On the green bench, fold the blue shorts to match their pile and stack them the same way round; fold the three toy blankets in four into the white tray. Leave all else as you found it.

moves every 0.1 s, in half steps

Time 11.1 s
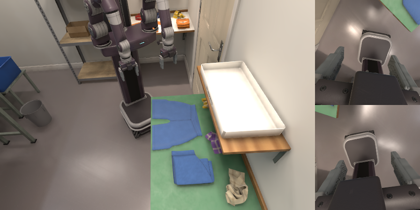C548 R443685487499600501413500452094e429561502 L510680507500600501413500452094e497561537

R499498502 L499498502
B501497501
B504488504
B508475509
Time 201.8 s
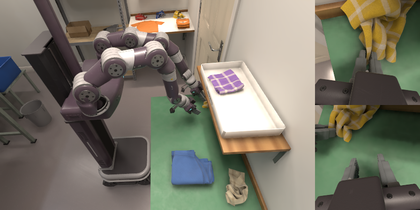C548 R547706423560577523535500406042e492595403 L569723460556579475459500409011e498619475

L495498492500500500495
L494496494500500500495
L494498494
hold
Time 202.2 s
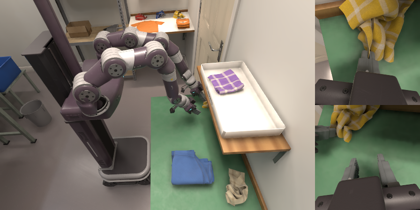C548 R548706422560577523535500406042e492595403 L568723459556579475459500409002e498619475

L497498498
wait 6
L497498498
hold
hold
hold
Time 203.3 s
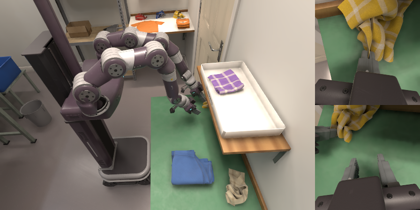C548 R547706422560577523535500406042e492595403 L568723458556579475459500409002e498619474

L490478513498494499500
L480462525500488500500
L478462533500484500500
L477476535500484500500
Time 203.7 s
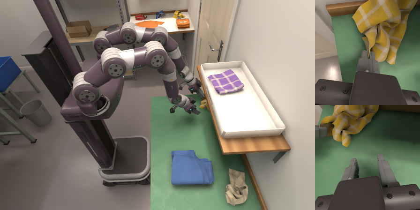C548 R548706423560577523535500406042e492595403 L565718463558579479466500406002e497612476

L477486540500482500500
L477492542502480501500
L479494543501480503500
L478494545501480503500
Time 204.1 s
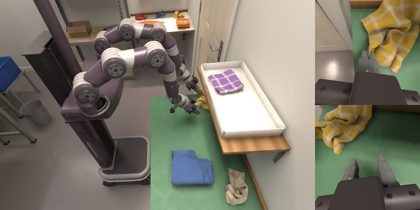C548 R548706423560577523535500406042e492595403 L561716471559579487479500402002e495608478

L479496548501480503500
L477498551501480503500
L478496552502480501500
L476498556502480501500
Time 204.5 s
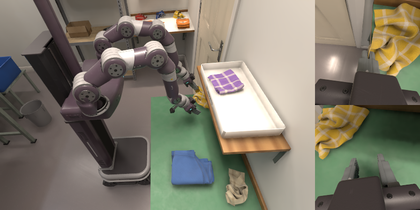C548 R548706423560577523535500406042e492595403 L556716483560580497495500400002e494605482

L478498557500480500500
L478498557499482502500
L486498536501488503500
L494498515
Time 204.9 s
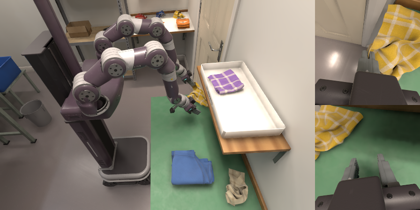C548 R547706423560577523535500406042e492595403 L553716492559581503505500400002e493604487

hold
hold
hold
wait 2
R498498503 L499498497498502499500
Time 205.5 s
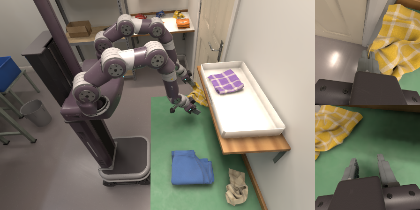C548 R547706423560577523535500406042e492595403 L553716493558581503505500400002e493604487

R492500518500504500500 L501496498496512500500
R486500536500508500497 L500494500493524500500
R483502548500512500500 L500494500493530500500
R485502554500512500500 L500494500491532499500
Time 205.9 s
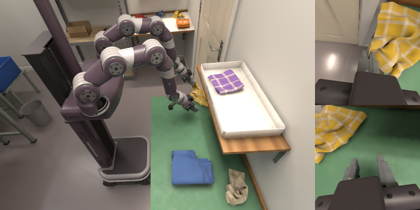C548 R546706427561577520532500405039e490596410 L553715492558581494494497400002e493604492

R485504556500512500500 L501496498490532501500
R486506559500512500500 L499496497490532501500
R487508562500512500500 L499494497490532501500
R487506565501512498496 L498494496490532501500
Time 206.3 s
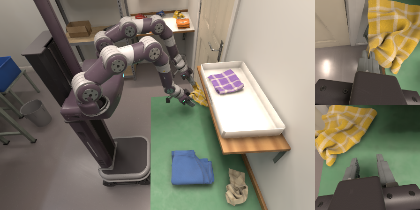C548 R543708440562577514523500403039e486598421 L554715492554580475472490405002e494605499

R488508567502514501500 L499496495492530502500
R490512568501518503500 L498496496493530503500
R491516574501520503500 L499496495493530503500
R489518577501518503500 L499496497493530503500
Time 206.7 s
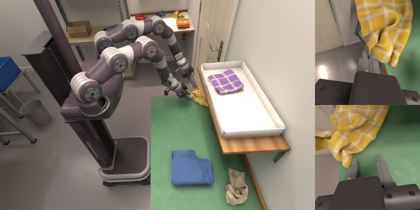C548 R541711456563577506510500400035e481603433 L554714492544579458450483415002e494609504

R489522582501518503500 L499496497493528503500
R491522578501518503497 L499496497493526503500
R492514549501512503500 L498498496496516502500
R494504518
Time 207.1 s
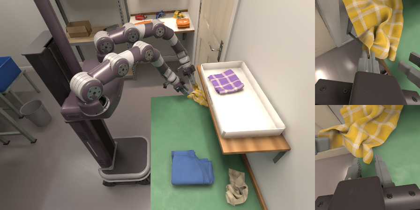C548 R540715471562578499499500400031e475613442 L554714492535578448438478425002e494614506

R498498499
hold
hold
hold
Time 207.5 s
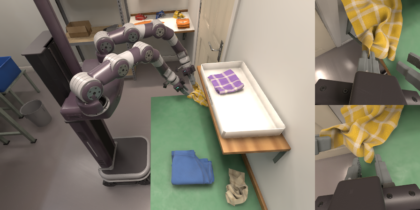C548 R540715472562579499498500400032e475614442 L554714491534578448437478426002e494614506

hold
hold
hold
R499498495 L499496497
hold
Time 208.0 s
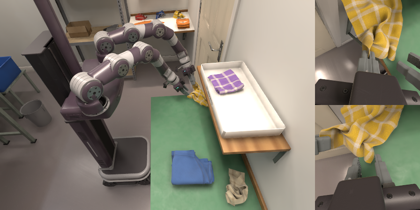C548 R540715472562579499498500400032e475614442 L554714491534578448437478426002e494614506

hold
hold
R506512494501504503503
R516528493500508507500
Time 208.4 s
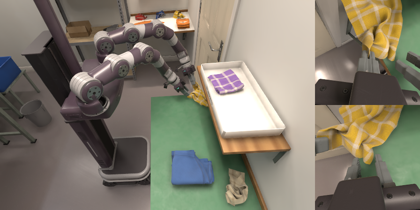C548 R541717471560580498496500400035e476615442 L554714491534578448437478426002e494614506

R520534491
R519530495
R514522496
R508514498
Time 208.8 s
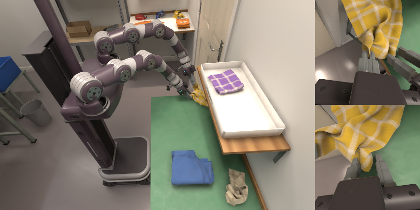C548 R545723470559581497495500400035e477624440 L554714491534578448437478426002e494614506

R504506498
hold
hold
R497498498500500500491
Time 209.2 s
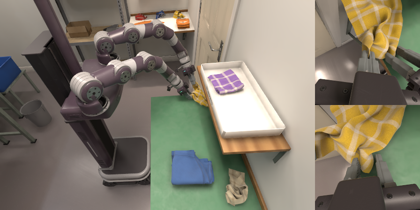C548 R545724470559581497495500400035e478626439 L554714491534578448437478426002e494614506

hold
hold
hold
R499498497500500500490
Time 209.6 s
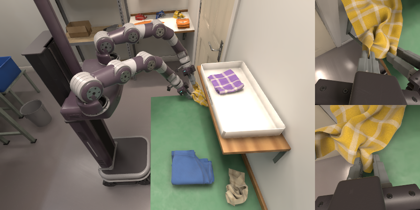C548 R545724470559581497495500400026e477626439 L554714491534578448437478426002e494614506

R499498497500500500490
hold
R497496498
R497496498500500500493
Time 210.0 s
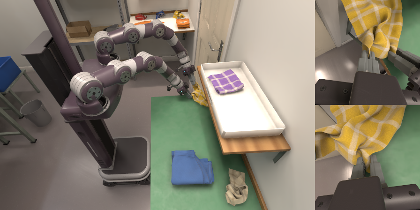C548 R545724470559581497495500400007e478626439 L554714491534578448437478426002e494614506

hold
R499498497501500498503
hold
R497498498502500501495
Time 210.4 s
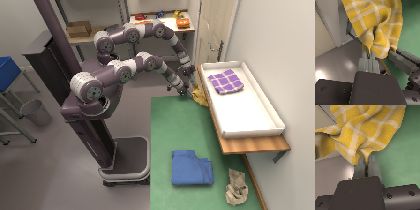C548 R546724470559581497495500400010e478626439 L554714491534578448437478426002e494614506

R497496498500500500495
R497496498500500500500
hold
hold
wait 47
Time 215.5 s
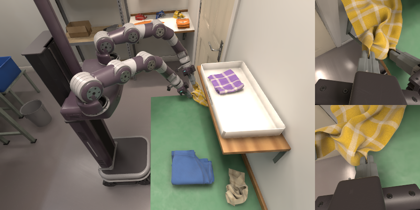C548 R545724470559581497495500400003e478626439 L554714491534578448437478426002e494614506

R495472481500496500500 L492478490502492497500
R492446463500494500500 L484458484506482494500
R486432452500492500500 L479448481509476496500
R482434452500492500500 L473450479509474496500
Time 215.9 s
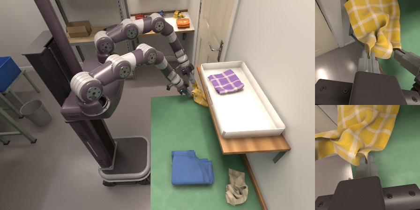C548 R544716465559581499499500400003e480613438 L552708489542579454445482419002e493602504

R481436454500490500500 L472452476509474496500
R481438454500490500500 L472452476508476498500
R480440451 L471452474508480498500
R477440452499496502500 L468452472507482500500
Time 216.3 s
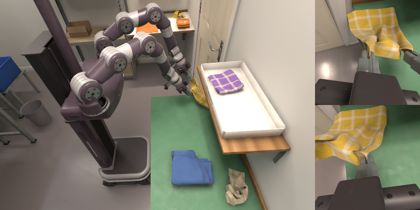C548 R541703456559581503505501400003e480596432 L547698485550580467459489409002e490588496

R476440451499496502500 L463452469505484499500
R471440450 L460450465505486499500
R470442449500496500500 L461450460505488499500
R469444451 L462450459504488500500
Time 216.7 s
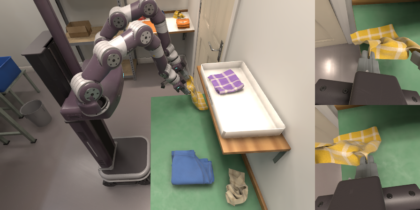C548 R536691447558581505508501400003e477582425 L539688478554581477469493405002e484576488

R467446450499496502500 L458452457504488500500
R465446449 L458452457504488500500
R465448449497498501500 L457454456504488500500
R465448449497496501500 L458454454505488499500
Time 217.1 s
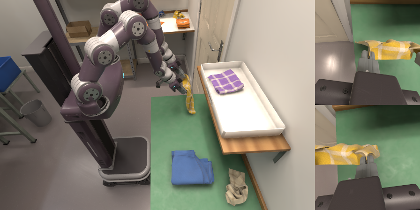C548 R529680437558581506510500401003e472569418 L530678469556582485478497403002e475565478

R463450448 L458456454504488500500
R463452448500498500500 L458458454504490500500
R464456446500498500500 L460458453502492501500
R464456446499498502500 L459460452499494502500
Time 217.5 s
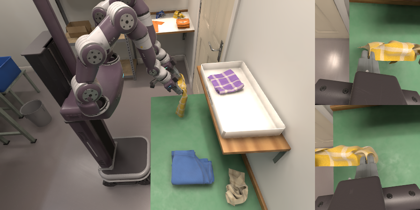C548 R522671426557582507512500401003e465559409 L522669460557582492485501401002e464557469

R463458445499498502500 L460460450499496502500
R461458444499498502500 L459462448500496500500
R461460444499498502500 L459464448499496502500
R459462443499498502500e460460458 L460464446499496502500e476484490
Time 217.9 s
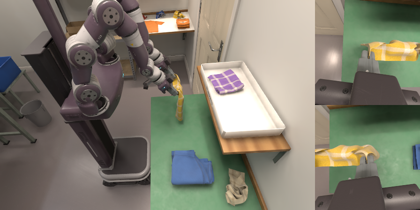C548 R514662415556582508514500401003e456551399 L513662450556583494488501401002e454550464

R458464442499498502500 L458464445499496502500
R462466447 L461468449499494502500
R475480464e456490472 L473480468
R489490487e476500486
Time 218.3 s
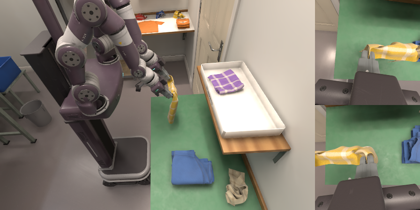C548 R507656405556583509515501401003e447545392 L506656440556583495491500400002e448545460

R498498499e493502496
Re502500501
hold
hold
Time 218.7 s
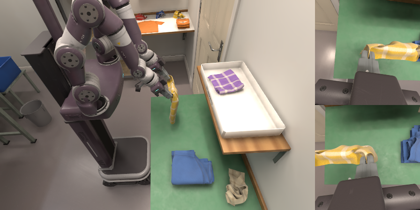C548 R507656405555583509515500401003e446545391 L506656440555583495491500400002e447546460

R497498501
R498498503 L500498500
hold
hold
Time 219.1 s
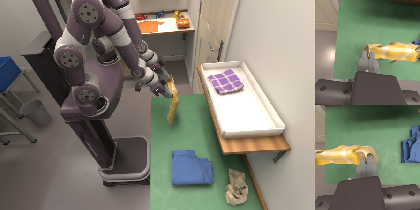C548 R507656405555583509515500401003e447545392 L506656440555583495491500400002e447546460

hold
hold
R498498499500498500500
hold
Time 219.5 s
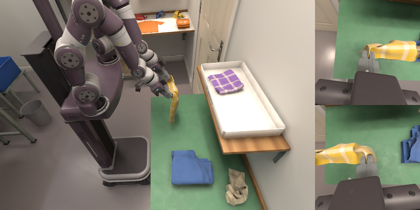C548 R507656405555583509515500401003e446545391 L506656440555583495491500400002e447546460

hold
hold
hold
hold
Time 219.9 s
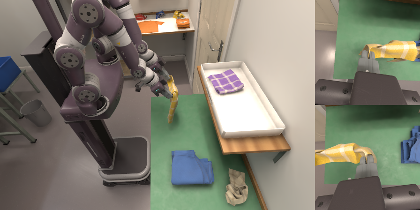C548 R507656405555583509516500401003e446545391 L506656440555583495491500400002e447546460

hold
hold
hold
hold
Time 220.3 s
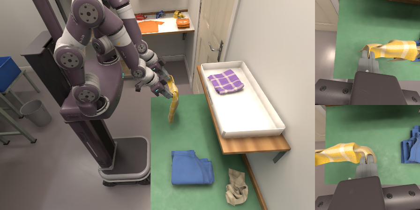C548 R507656405555583509516500401003e446545391 L506656440555583495491500400002e447546460

hold
hold
hold
hold
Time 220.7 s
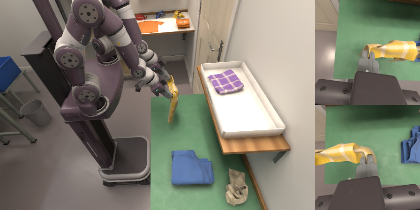C548 R507656405555583509516500401003e446545391 L506656440555583495491500400002e447546460

hold
hold
hold
hold
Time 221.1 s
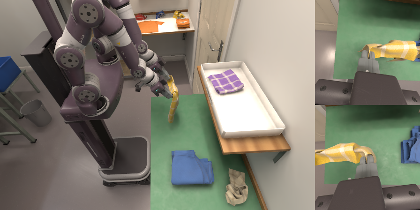C548 R507656405555583509516500401003e446545391 L506656440555583495491500400002e447546460

hold
hold
hold
hold
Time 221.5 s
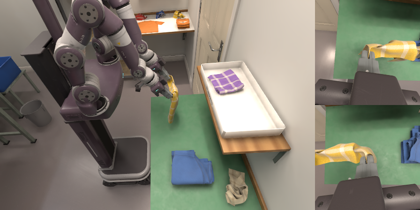C548 R507656405555583509516500401003e446545391 L506656440555583495491500400002e447546460

hold
hold
hold
hold
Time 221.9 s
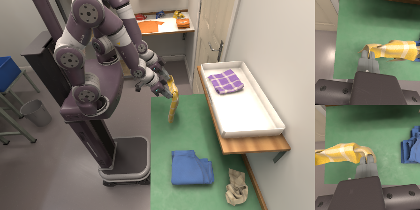C548 R507656405555583509516500401003e446545391 L506656440555583495491500400002e447546460

hold
hold
hold
hold
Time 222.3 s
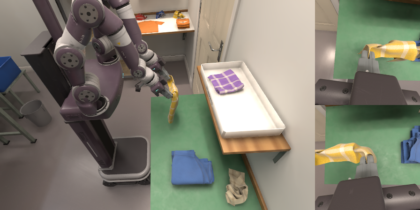C548 R507656405555583509516500401003e446545391 L506656440555583495491500400002e447546460

hold
hold
hold
hold
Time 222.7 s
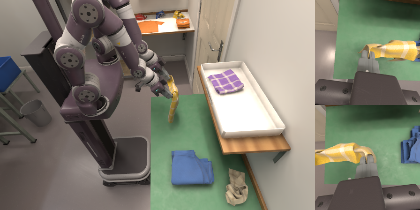C548 R507656405555583509516500401003e446545391 L506656440555583495491500400002e447546460

hold
R498498492500502500500 L499500506500498500500
R500498481500506500500 L498500511500496500500
R498498476500508500500 L497498512501496498500
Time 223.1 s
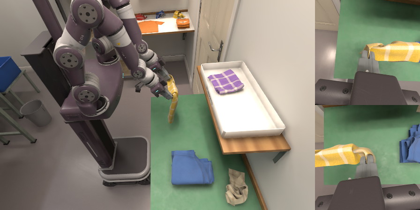C548 R507656402555583508513501401003e446545391 L506656442555583496493500400002e447546460

R498500476498506499500 L497498512501496498500
R498500476498506499500 L499498513500494500500
R499498478500506500500 L499500513
R498498487500504500500 L498500508
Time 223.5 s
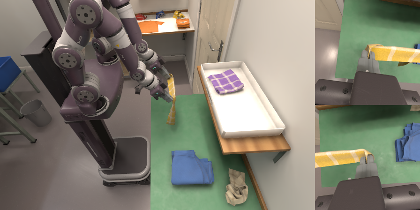C548 R507656398556583505509500400003e446545389 L506656444556583498496500400003e447545461

hold
hold
R498498499
hold
